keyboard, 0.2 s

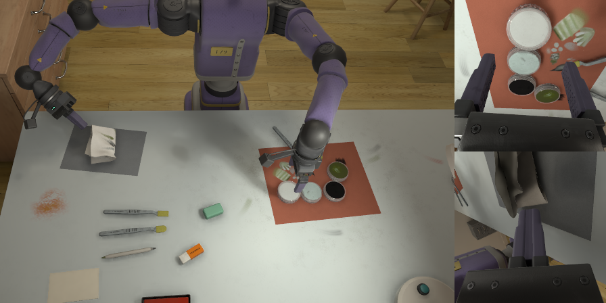R -323 915 671, 70 63 -34, -64 76 8, 0. L 254 856 505, 0 100 0, -8 0 100, 68. Camera 958, 8 83 55, 100 -9 0

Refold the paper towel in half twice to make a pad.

R> d1 f3 w1 k5 q2
